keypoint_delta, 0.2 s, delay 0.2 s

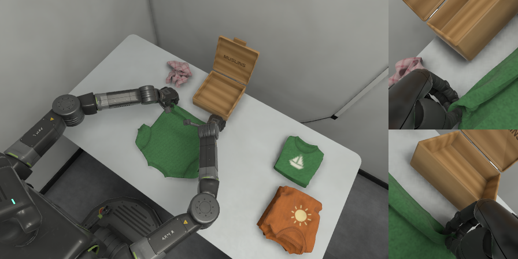R 74 1052 470, 0 100 0, 39 0 92, 0, tips 17 46 122, 26 55 126, 4 54 124, -12 50 122, -27 51 110. L -122 1054 605, 0 100 0, -70 0 -72, 0, tips 17 -43 122, 22 -59 125, 4 -58 124, -13 -54 122, -28 -57 109. Base. Camera 1072, -1 91 41, 100 1 0

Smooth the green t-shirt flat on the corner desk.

R501501502t498492502i496502499m500505500r500507500l499511500 L502500501496501498502501504t498506502i499500500m500498501r500494500l500494500 B500500500
